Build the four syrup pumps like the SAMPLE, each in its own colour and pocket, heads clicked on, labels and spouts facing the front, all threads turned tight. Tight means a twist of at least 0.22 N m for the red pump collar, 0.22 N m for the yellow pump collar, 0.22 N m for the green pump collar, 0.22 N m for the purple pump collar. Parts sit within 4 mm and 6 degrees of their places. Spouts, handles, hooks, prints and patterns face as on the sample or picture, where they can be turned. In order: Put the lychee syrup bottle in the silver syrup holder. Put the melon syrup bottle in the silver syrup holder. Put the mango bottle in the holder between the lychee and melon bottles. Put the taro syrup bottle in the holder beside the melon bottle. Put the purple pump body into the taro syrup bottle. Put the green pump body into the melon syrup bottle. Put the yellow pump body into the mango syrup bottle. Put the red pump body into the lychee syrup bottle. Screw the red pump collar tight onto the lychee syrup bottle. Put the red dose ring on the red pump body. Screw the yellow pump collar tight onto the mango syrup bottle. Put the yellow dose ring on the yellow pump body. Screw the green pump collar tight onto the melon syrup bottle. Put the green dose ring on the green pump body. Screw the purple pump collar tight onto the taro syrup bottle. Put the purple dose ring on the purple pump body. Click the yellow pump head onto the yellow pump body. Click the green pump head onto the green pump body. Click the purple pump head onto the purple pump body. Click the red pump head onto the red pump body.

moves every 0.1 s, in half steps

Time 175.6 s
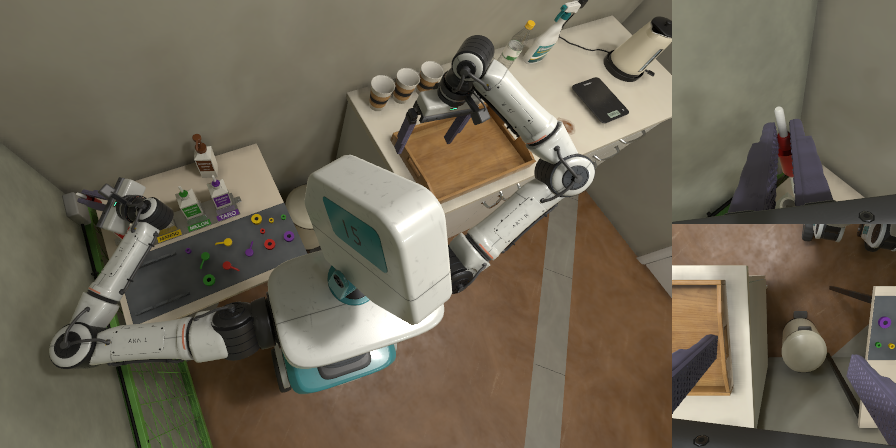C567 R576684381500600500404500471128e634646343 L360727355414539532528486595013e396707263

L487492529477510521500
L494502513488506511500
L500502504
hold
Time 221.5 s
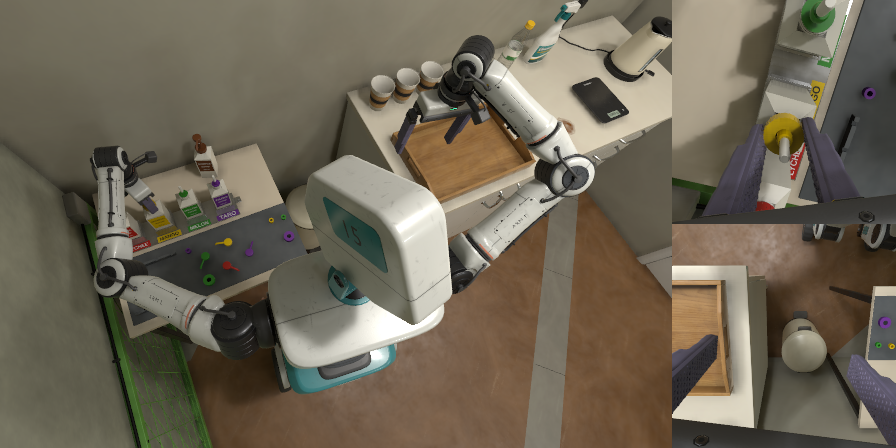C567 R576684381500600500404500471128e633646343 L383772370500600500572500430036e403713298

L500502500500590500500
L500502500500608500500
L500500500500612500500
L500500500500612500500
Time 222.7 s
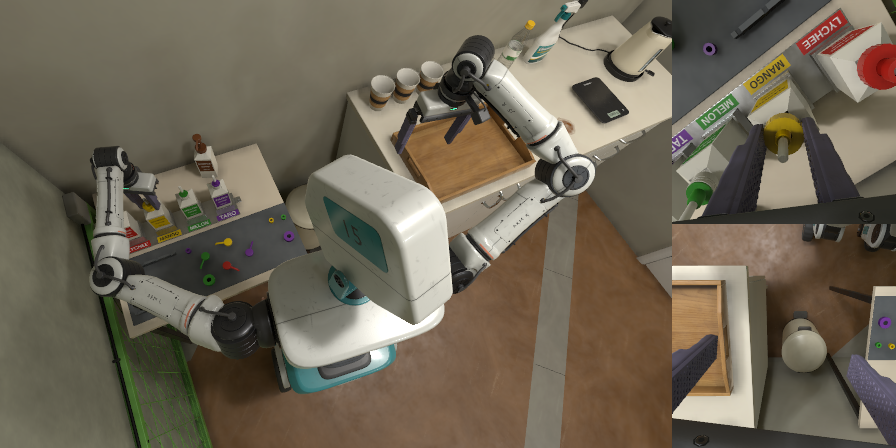C567 R576684381500600500404500471128e634646343 L384773370501600500401500515036e402710297

L498502499499612502500
L497502498499612502500
L498502499500610500500
L498502499500610500500
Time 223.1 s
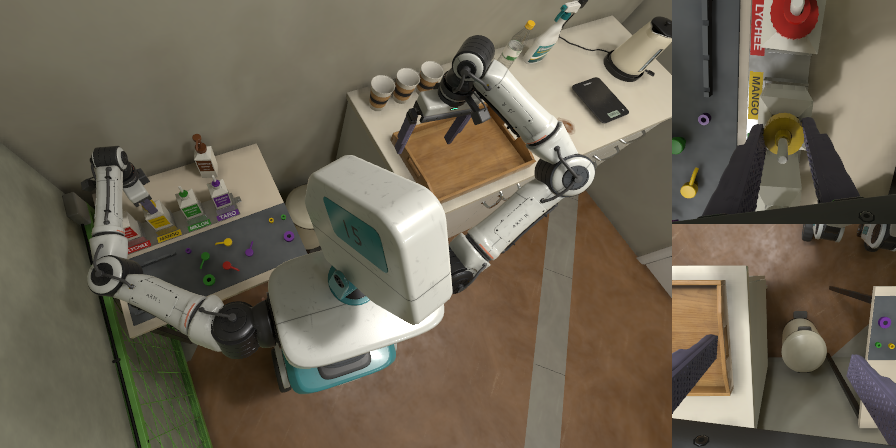C567 R576684381500600500404500471128e634646343 L383773370501600500446500584036e402709297

L498502499502612501500
L498502499501612503500
L500502500501612503500e497490498
L499502502500612500500
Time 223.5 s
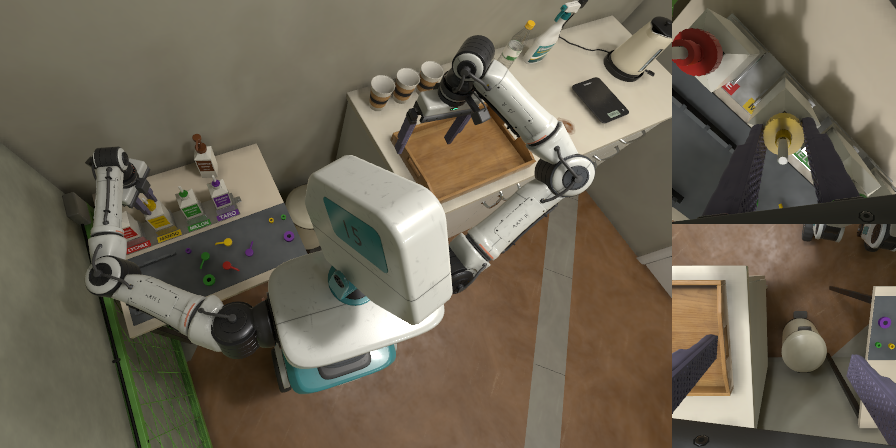C567 R576684381500600500404500471128e634646343 L383773370500600500528500596036e401708296

L499502502500604500500
L500502500500564500500
L500502500500524500500
L501500498500506500504
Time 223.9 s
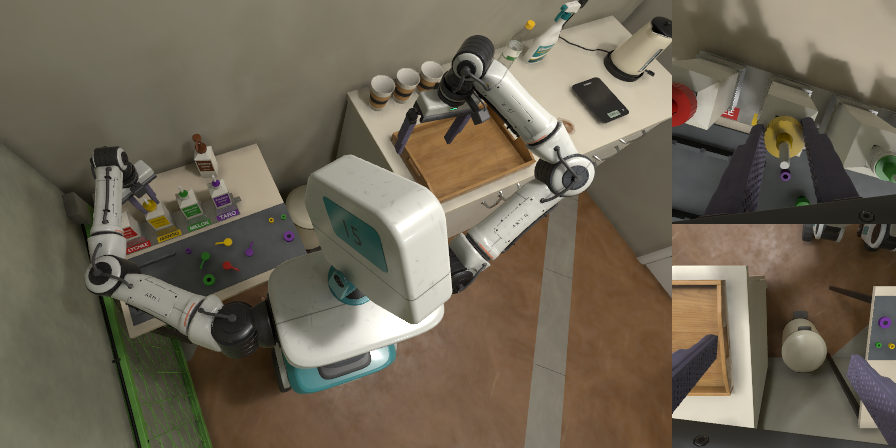C567 R576684381500600500404500471128e633646343 L383773370500600500562500578035e401708297

hold
hold
hold
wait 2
L498500499500502500515
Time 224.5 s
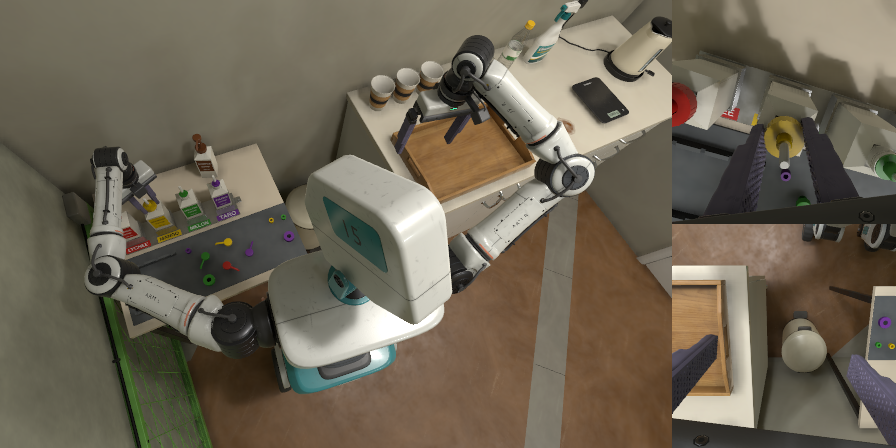C567 R576684381500600500404500471128e633646343 L383773370500600500563500578045e401708296

hold
hold
L502500501
L502486501
L500462500
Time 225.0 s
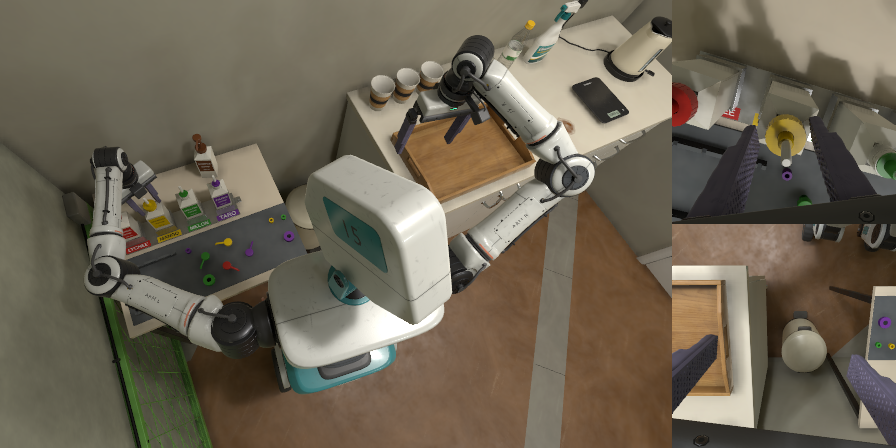C567 R576684381500600500404500471128e633646343 L383772370500600501563499578050e401707296

L500434500500500500480
L504414500
L515418502
L536438503
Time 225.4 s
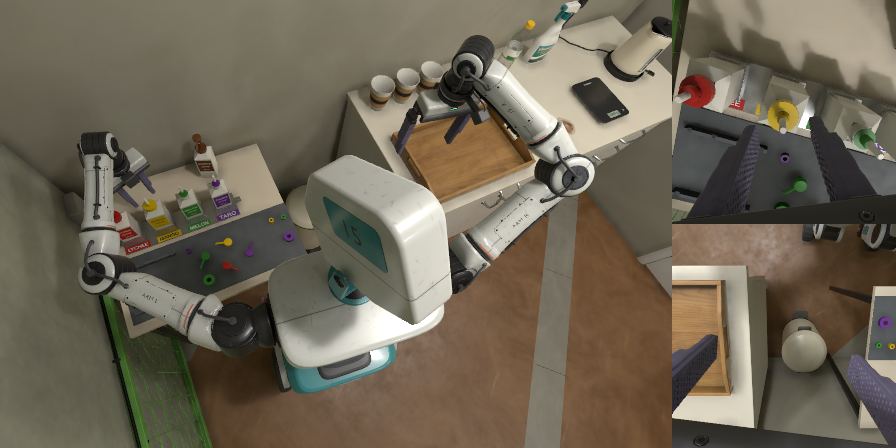C567 R576684381500600500404500471128e633646343 L385756370500600501563499578050e400702297

L562466506
L586492506e501500503
L599514507e503508507
L602528509498500499500e507516511
